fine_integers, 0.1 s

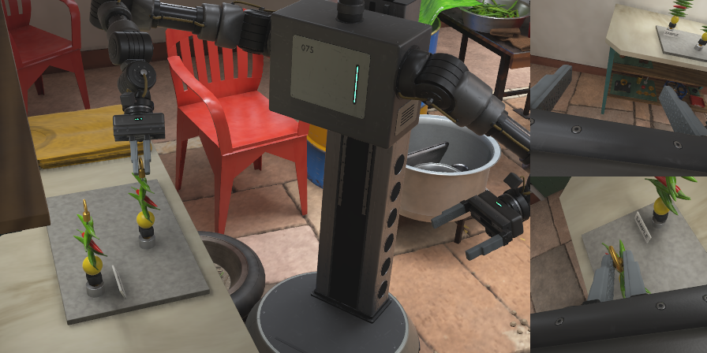R 601 -182 216, 52 51 -69, 70 -72 0, 13. L 396 459 195, 80 -52 -30, -55 -83 -4, 110. Camera 1588 829 1040, -70 -49 -52, -58 81 2
60089,-18239,21592,-24458,-9880,-10553,1292,39640,45854,19497,21994,-7028,16414,11000

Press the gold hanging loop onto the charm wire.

60111,-18225,21888,-24522,-9918,-10434,33,39660,45842,19529,21996,-7036,16415,11000
